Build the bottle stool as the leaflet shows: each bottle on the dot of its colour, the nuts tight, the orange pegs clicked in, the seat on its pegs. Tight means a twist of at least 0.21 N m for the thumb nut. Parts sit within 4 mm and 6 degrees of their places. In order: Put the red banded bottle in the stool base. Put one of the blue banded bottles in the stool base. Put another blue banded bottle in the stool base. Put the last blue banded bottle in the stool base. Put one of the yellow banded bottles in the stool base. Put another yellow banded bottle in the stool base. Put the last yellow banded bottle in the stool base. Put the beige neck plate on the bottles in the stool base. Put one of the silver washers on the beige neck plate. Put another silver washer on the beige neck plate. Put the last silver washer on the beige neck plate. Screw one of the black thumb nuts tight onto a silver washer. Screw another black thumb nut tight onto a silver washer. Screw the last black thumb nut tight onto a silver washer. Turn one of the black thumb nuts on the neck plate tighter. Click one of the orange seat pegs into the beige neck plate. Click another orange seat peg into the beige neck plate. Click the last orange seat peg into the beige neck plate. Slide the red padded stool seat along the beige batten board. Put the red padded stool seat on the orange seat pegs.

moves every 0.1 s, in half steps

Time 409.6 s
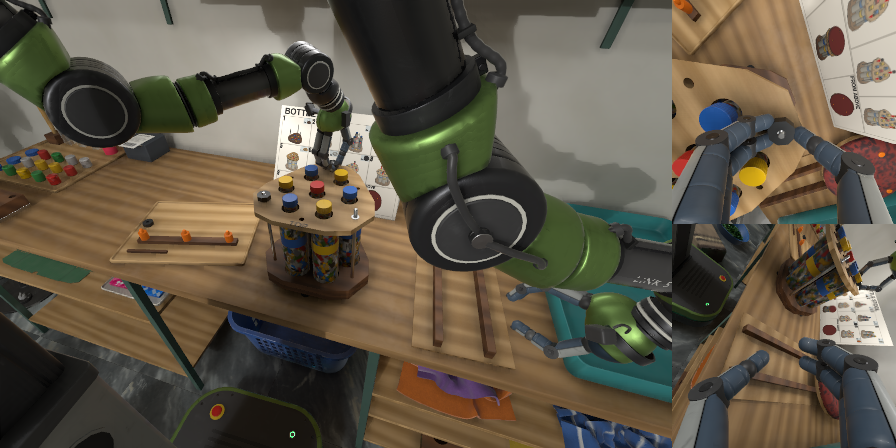C539 R576604324438553558497425566032t500475645i512524647m488524647e527536306 L499590421499600500571501570021t500519644i512480646m488481646e415534360

L493496502501462498500t500502500i500497500m500498500
L493498502500410500500t500503500i500497500m500497500
L496498501500380500500
L498498499500368500500
L501496498502364501500
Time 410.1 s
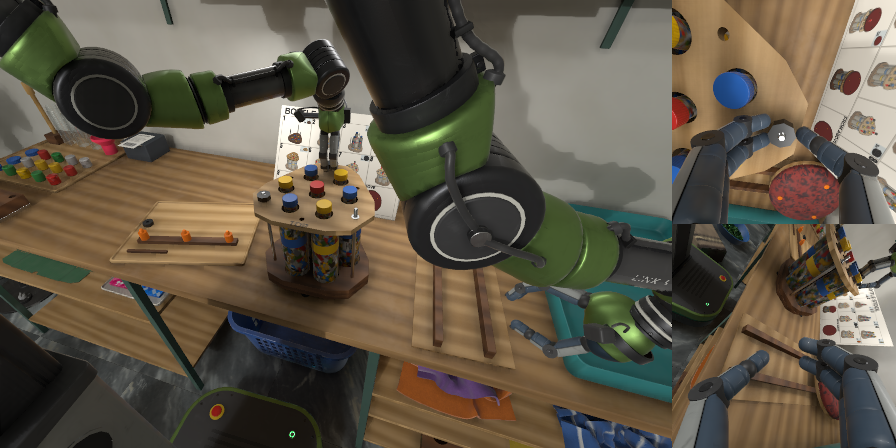C539 R576604324438553557497425566032t500475645i512524647m488524647e527536306 L498590421500600498506502600027t500522644i512477646m488478646e420531360

L498496499502364501500t500502500i500499500m500498500
L498496499502364501500
L494496498501374503500t500498501i500504500m500504500
L494496498501412503500t500498501m500504500
L494496498499466502500t500497501
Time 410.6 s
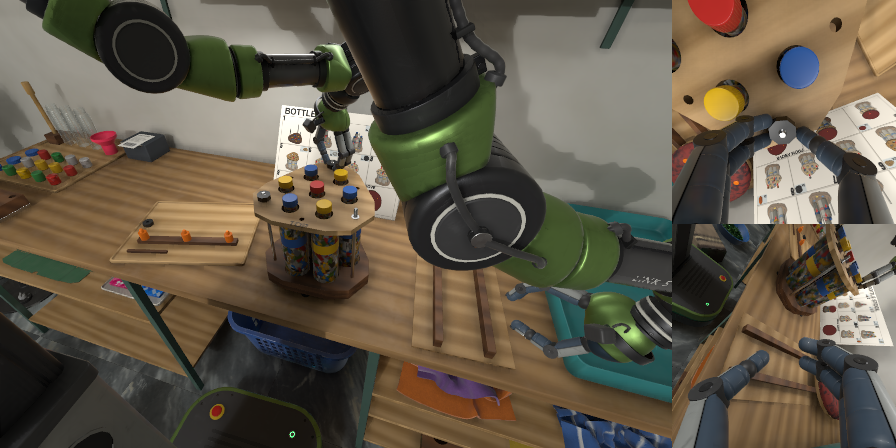C539 R576604324438553557497425566032t500475645i512524647m488524647e527536306 L498590421501600500428500569025t500522645i512479646m488480646e435518367

L496498499500536500500t500501500i500501500m500499500
L498496499500590500500t500490496i500508497m500507498
L497498497500622500500t500486494i500512496m500510497
L497496497502634501500t500483493i500514495m500512496
L497496497503636499500t500482492i500517494m500513495
